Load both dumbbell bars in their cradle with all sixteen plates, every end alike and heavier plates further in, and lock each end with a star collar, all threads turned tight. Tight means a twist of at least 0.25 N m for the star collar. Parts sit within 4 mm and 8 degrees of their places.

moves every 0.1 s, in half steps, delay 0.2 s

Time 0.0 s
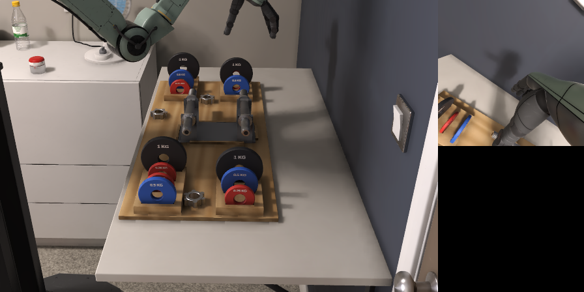C529 R525616649500600500600500495115t519487648i527625649m505626650r484626645e439611607

hold
B500500503
B498500510
B496500520
R497498502 B495500530
B494500539
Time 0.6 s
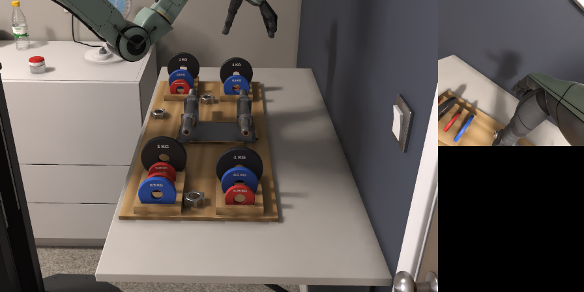C529 R523616652500600500600500497115t519487648i527625649m505626650r484626645e438611608

B492500546
R498500501 B491500552
R498500501 B490499557
B489499561
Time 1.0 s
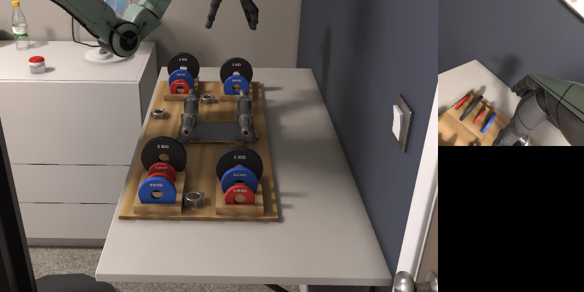C529 R508616672500600500600500510115t519487648i527625649m505626650r484626645e430611616

B489499562
B489499562
B489499561
B490499558
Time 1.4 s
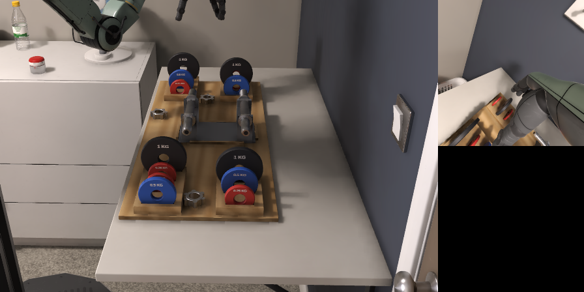C529 R484616695500600500597500526115t519487648i527625649m505626650r484626645e416611628

B491499553
B492500546
B493500539
B494500532
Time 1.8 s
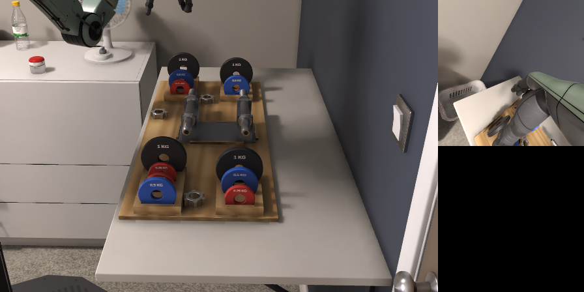C529 R452616716500600500589500545115t519487648i527625649m505626650r484626645e400611636

R503500498 B496500524
B498500513
R504500499
hold
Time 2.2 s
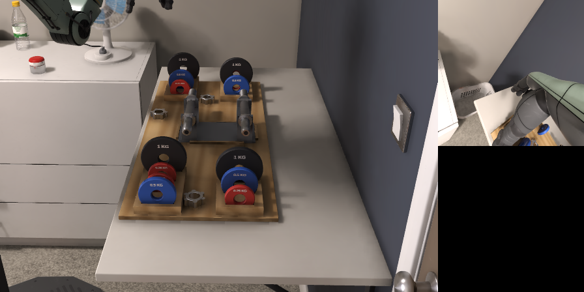C529 R437615723500600500585500552115t519487648i527625649m505626650r484626645e391611639

hold
hold
hold
hold
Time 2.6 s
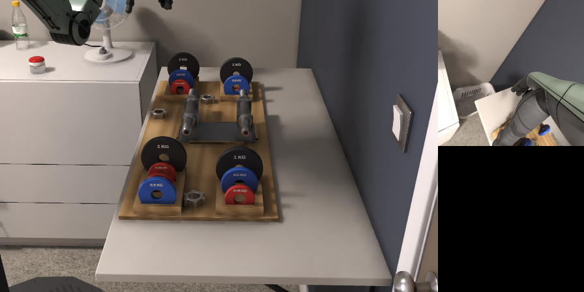C529 R437616723500600500585500553115t519487648i527625649m505626650r484626645e390611639

hold
Ri501500500m501500500r500482501
Ri503500500m502500500r500449490
Rm503500500r502427457
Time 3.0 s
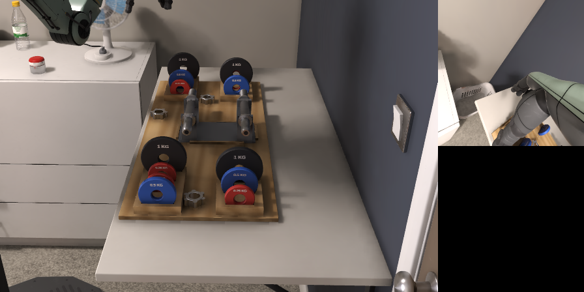C529 R437616723500600500585500553115t519487648i527625649m505626650r484626646e390611639

Rr503445438
Rr503477448
hold
hold
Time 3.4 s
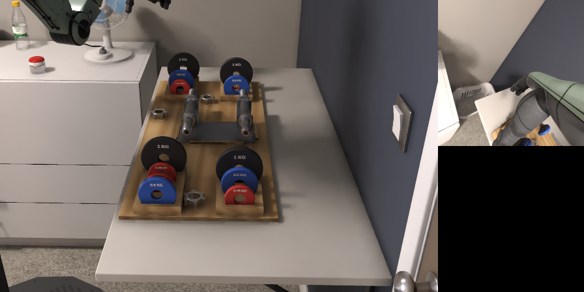C529 R437616723500600500585500552115t519487647i530625649m508626650r486548594e390611639

R509506495t500501500i500496501m500499500r500500498
R518514488500498500500t500504501i500493501m500496500
R532526479499490498500t500507501i500490501m500492500
R543534474496480495500t500509501i501490500m500490500
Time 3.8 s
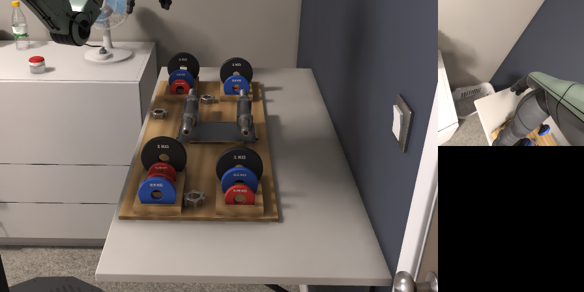C529 R439617722500600500585500553115t520488648i530623650m508625650r487548580e391611639

R546536471497474492500t500511500i501490499m500489500
R542534472497470492500t500511500i500490500m500489500
R537532476497468492500t500511500i500490500m500489500
R534530478497468492500t500510500i500490500m500489500
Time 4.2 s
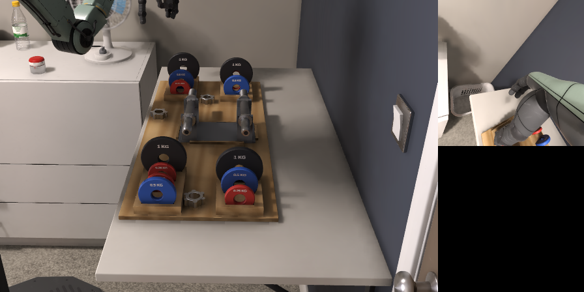C529 R448624716504600497575499566092t520500649i531609650m508613650r487548580e394615632

R531526481497468492500t500511500i500490500m500489500
R529526482497468492500t500511500i500489500m500489500
R528526480497468492500t500510500i500489500m500489500
R526526482497468492500t500510500i500489500m500489500
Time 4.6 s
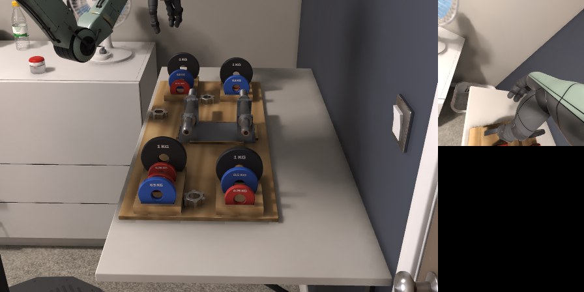C529 R454630712510599496559497581068t520511649i531597650m508600650r487548580e397618625

R525526483497468492500t500509500i500494500m500490500
R523526484497468492500t500509500i500494500m500495500
R523526484497468492500t500504500m500495500
R523528484497468492500t500503500
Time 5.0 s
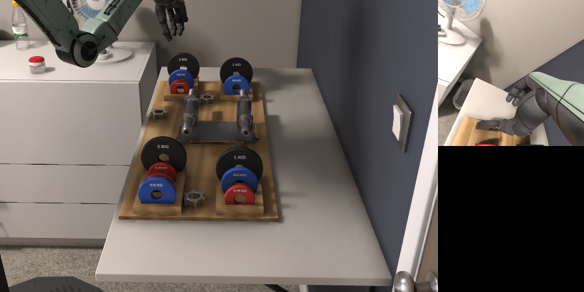C529 R461636708518598496533497594040t520525649i531584650m508585650r487548580e399620620

R522530485497470492500t500500499m500499500
R520530487497474492500t500506499i500497499m500497499r500500499
R514528489498482497500t500501500i500499500m500499500r499500500
R508528494499490498500t500501500i500499500m500499500
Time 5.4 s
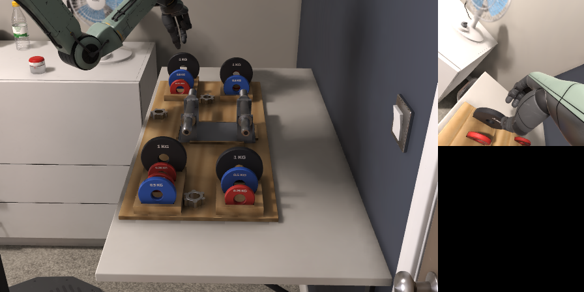C529 R466642705524597498512499599033t520529649i531581650m508582650r487548580e402621616

R505536496499494498500t500506499i499497499m500496499r500500498
R503544498500498500500t499500500i500501500m500499500r501500500
R502540499m500501500
R500528500t500497501
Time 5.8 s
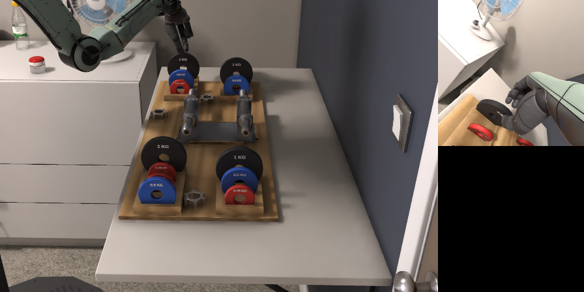C529 R469650703526597499501500600025t520534648i530578649m508579649r486548578e403621614

R500512500
hold
R500500500
hold
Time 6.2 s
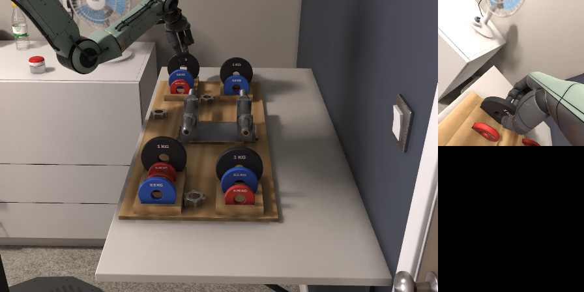C529 R469655703526597500502500600030t519531649i531580650m508581650r487548579e402622613

Rt500503500i500499500m500499500
Rt500506500i500495500m500496500
hold
Rt500505500i500495500m500496500
Rt500504500i500495500m500496500
Rt500504500i500495500m500496500
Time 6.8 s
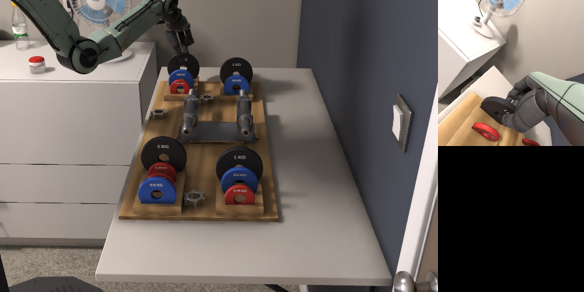C529 R469655703526597500502500600022t520536649i531577650m508578650r487548579e402622613

Rt500504500i500495500m500496500
Rt500504500i500495500m500496500
Rt499500500i500499500m500496500
Ri500500499m500495500
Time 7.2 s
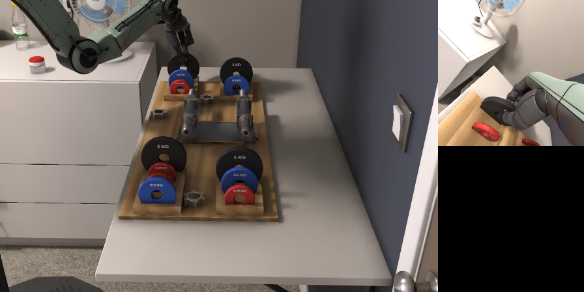C529 R469655703526597500502500600013t520540649i531571650m508573650r487548579e402622613

Rt500507498i499495499m500498499
Rt502519494i498490497m499495497r499500497
Rt503528489i497486495m499491494
Rt503529489i497485494m499488494r500500496
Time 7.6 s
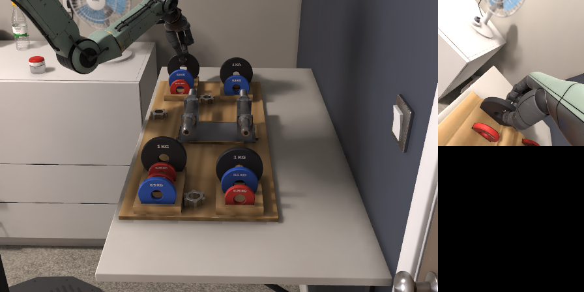C529 R469655703526597500502500600012t519539649i531571650m508570650r487548579e402622613

R500498500r500500497
R500486500t503527490r500500497
R500470500r500500497
R503444498r500501497
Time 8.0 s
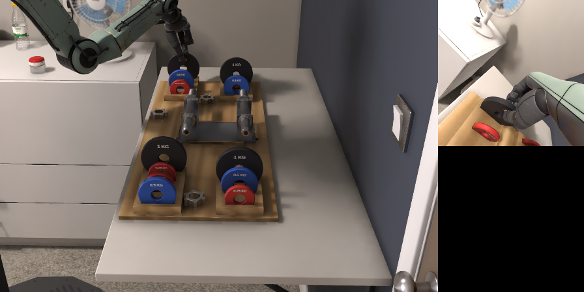C529 R469655703526597500502500600008t519543648i530569650m508570649r487548575e402622613

R504424489
R510408471t503527489r500501497
R517410451
R525428429r500501497
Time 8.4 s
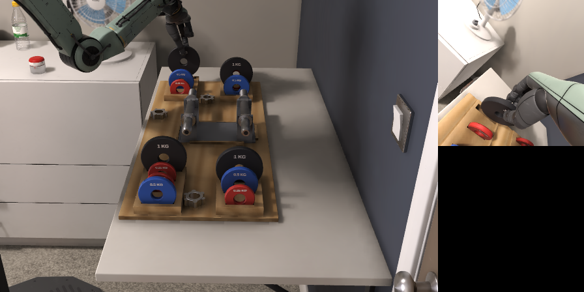C529 R469648703526597499502500600008t519543649i530570650m508570649r486549572e403621614

R528448414
R525472403
R522494399r500501499
R517518397
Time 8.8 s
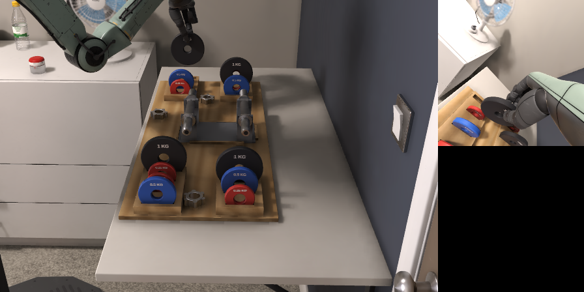C529 R475632688526597500502500600008t519543649i530570650m508570649r486550568e408621611

R513532400
R510546403
R507552410
R505550419
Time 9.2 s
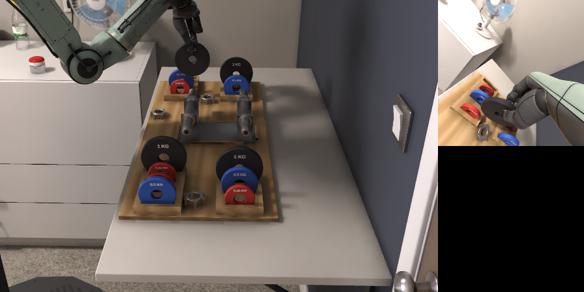C529 R479636665526597500502499600008t519543649i530570650m508570649r486551567e406625599

R502544432
R500530452
R500516472
R500504487
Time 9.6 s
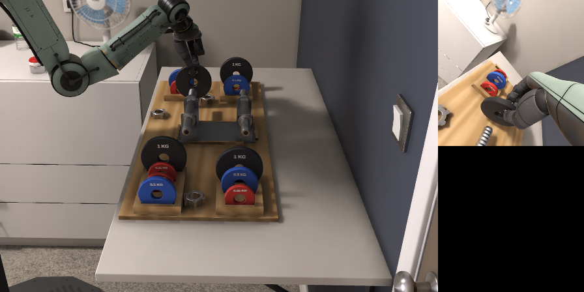C529 R480648647526597500502499600008t519543649i530570650m508570649r486551567e398630589

R498498494
hold
hold
hold
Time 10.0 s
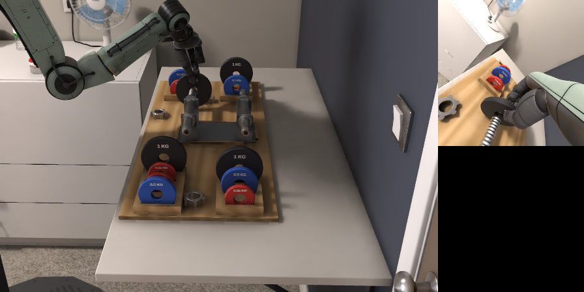C529 R481651643526597500502500600008t519543649i531570650m508570649r486551567e397630587

hold
hold
hold
R497492500
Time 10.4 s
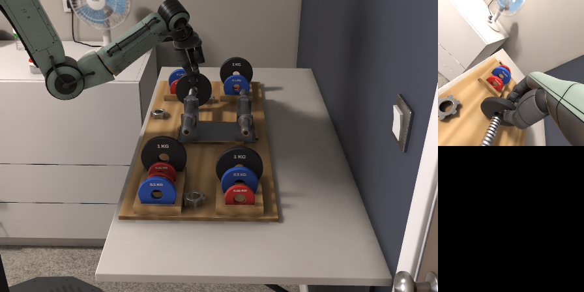C529 R481651643526597500502500600008t519543649i531570650m508570649r486551567e397630587

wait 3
R497496492
R495498484
R497496477
R497492474
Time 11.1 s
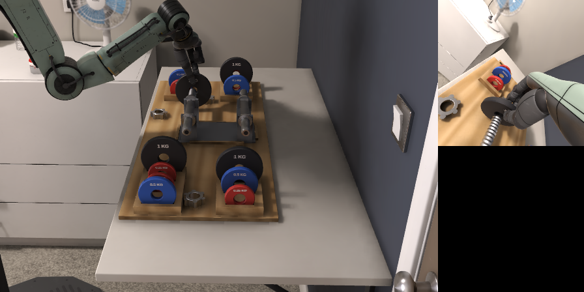C529 R480651643526597500502500600008t519543649i531570650m508570649r486551567e396630587

R498492471
R499494473t503526490i497484494
R498494484
hold
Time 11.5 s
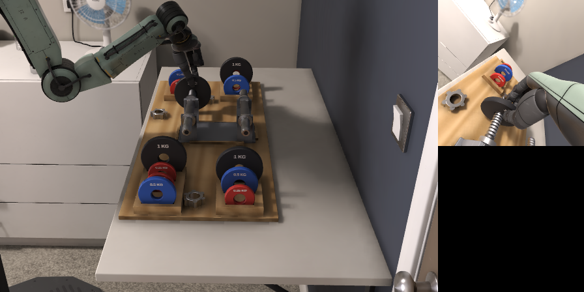C529 R480651638526597500502500600008t519543648i531570650m508570649r486551567e395631585

hold
hold
R499496486
R498496471
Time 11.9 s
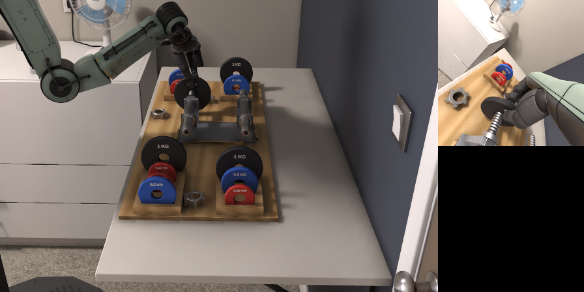C529 R480651636526597500502500600008t519543649i530570650m508570649r486551567e395631584

R498494458
R499494450
R498494458
R497496474
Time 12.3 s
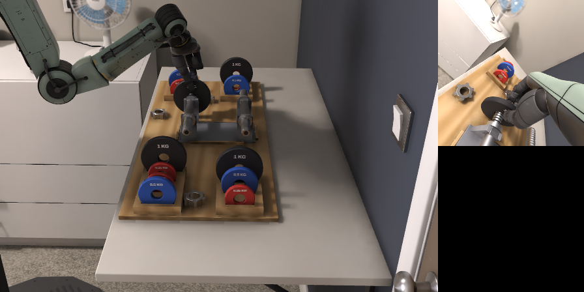C529 R480651629526597500502500600008t519543648i530570650m508570649r486551567e394631583

R498496488
hold
hold
R499500498t502520493i498487495m500491496
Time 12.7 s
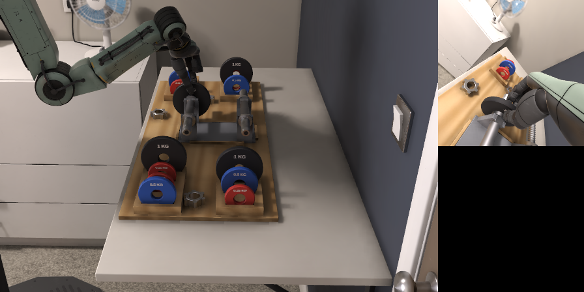C529 R480651624526597500502500600008t519543648i530570650m508570649r486551567e393632581

R499498498t501507498i500496499m500497499
R499496498t500499500i500501500m500501500
R500496500
R500496500i499501500m500501500
R500494500t500500499
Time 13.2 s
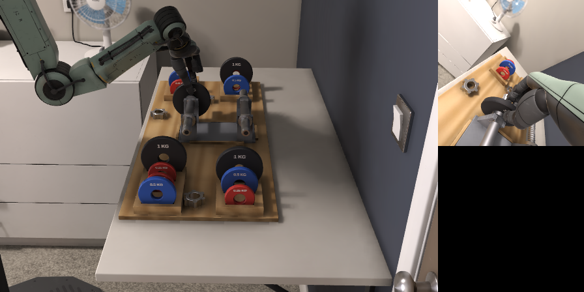C529 R480651624526597500502500600010t520541649i531571651m508571650r486551567e393632581

R500486500t500498500i500503500m500503500
R500476500t500493499i500507499m500507499r500499504
R500464500t500490500i501509499m500509500r500497507
R502458506t500493500m500506500r500497508
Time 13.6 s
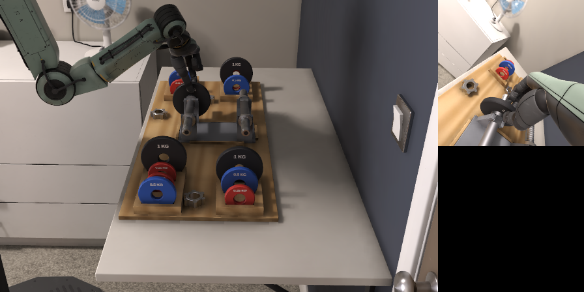C529 R480649624526597500502500600014t519540648i530573651m508573650r486551567e394632581

R511462520i501503500r500499507
R523470538500500503500r500500505
R534478562499500506500
R542482579501500507500r500500502
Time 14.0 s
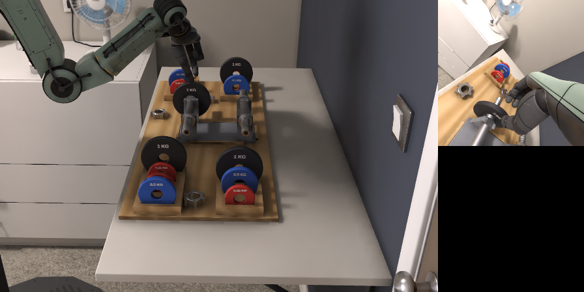C529 R481641625526597500502500600030t519531648i531581650m508581650r486548576e399630583

R547488585501500507500
R548492587502500506500
R548496589502500506500
R550500588501500504500
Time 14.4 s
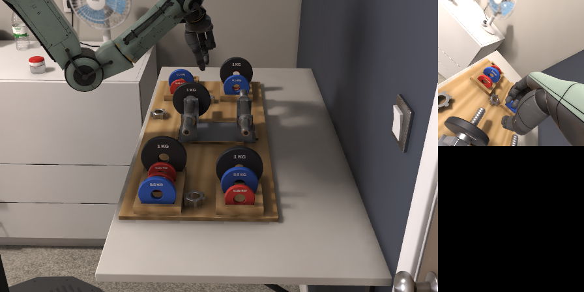C529 R490637641521598499502501600031t519531648i531581650m508581650r486548579e412624590

R550504588501500504500
R547508588502500506500
R546512584502500503500
R545514579502500503500
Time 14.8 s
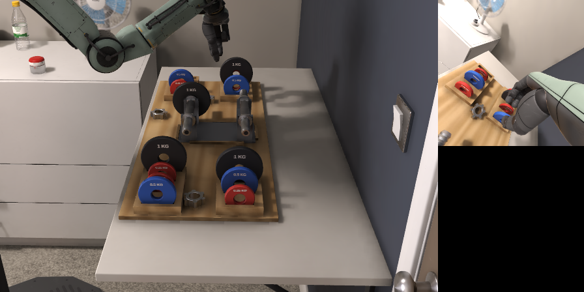C529 R499637659516599499501501600031t519531648i531581650m508581650r486548579e424614601

R539516571502500503500
R535520564502500503500
R534524555
R529530546503502500500
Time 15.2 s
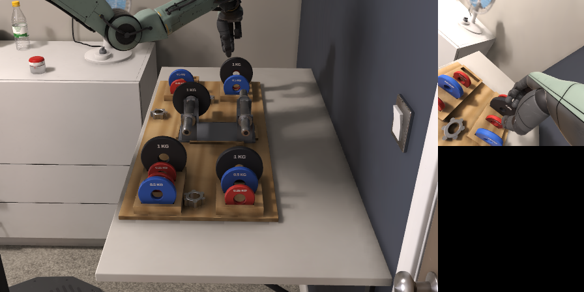C529 R509640677511599499501501600031t519531648i531581650m508581650r486548579e434602611

R520536535
R511542517502500499500
R502544503
R500538497
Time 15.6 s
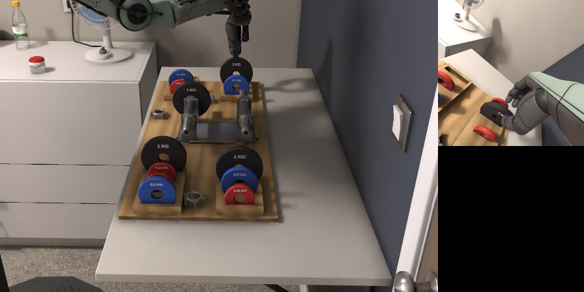C529 R516647690508600500502500600031t519531648i531581650m508581650r486548579e441591618

R500528497
hold
R500504500
hold
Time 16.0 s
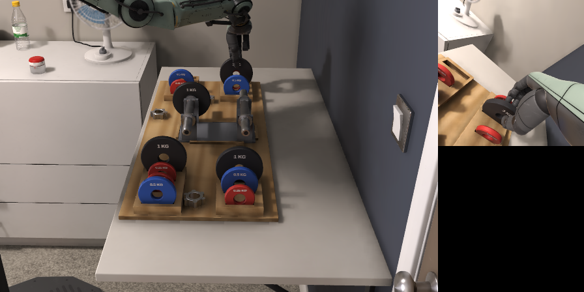C529 R516655690508600500502500600031t519531648i531581650m508581650r486548579e441590618

hold
Rt500501500i500498500m500498500
Rt500504500i500495500m500495500
hold
Rt500504500i500495500m500495500
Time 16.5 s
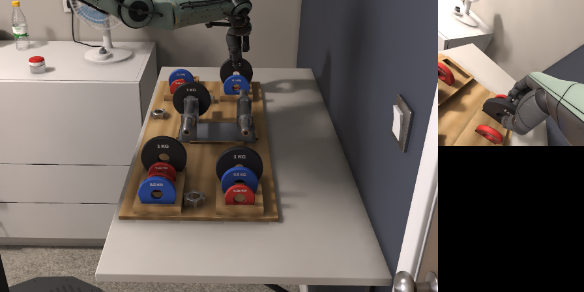C529 R516655690509600500502500600029t519532648i531580650m508580650r486548579e441590618

Rt500503500i500495500m500495500
Rt500503500i500495500m500495500
Rt500503500i500495500m500495500
Rt500504500i500495500m500495500
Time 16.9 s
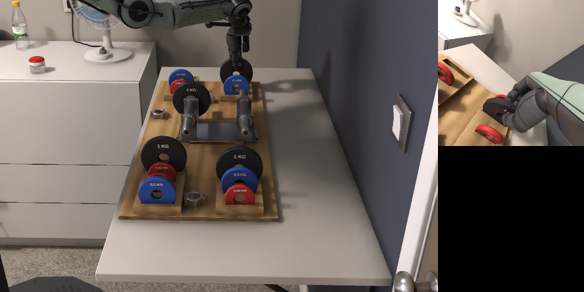C529 R516655690509600500502500600018t519536648i531573650m508573650r486548579e441590618

Rt500504500i500495500m500501500
Rt500499500i499499500m500499500
Rt501510497i498495498m500495498r500500498
Rt502520493i498490496m499489496r500500496
R500498500t503527490i498487495m499487494
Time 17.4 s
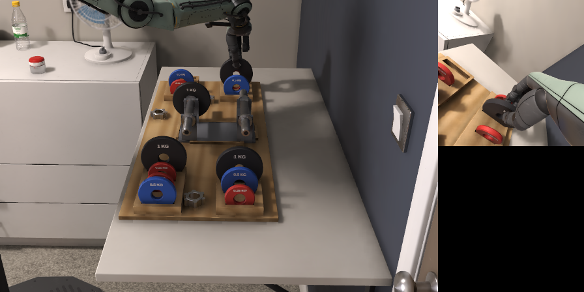C529 R516655690509600500502500600012t520539649i531570651m508571650r486548579e441590618

R500486500i498487495m499488494r500500496
R502472499i497486495m499487494r500500497
R502446499r500500497
R501426492r500501497
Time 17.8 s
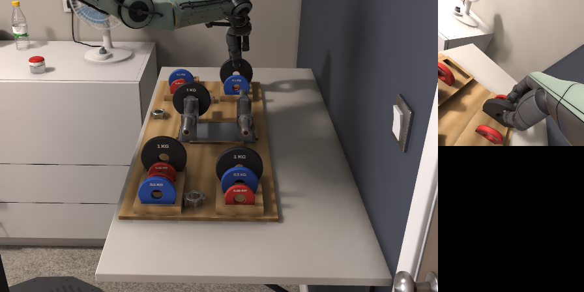C529 R516655690508600500502500600008t520541648i531568650m508569650r486549575e441591618

R502410473t503526490r500501497
R504408453
R506420434r500501497
R506438421
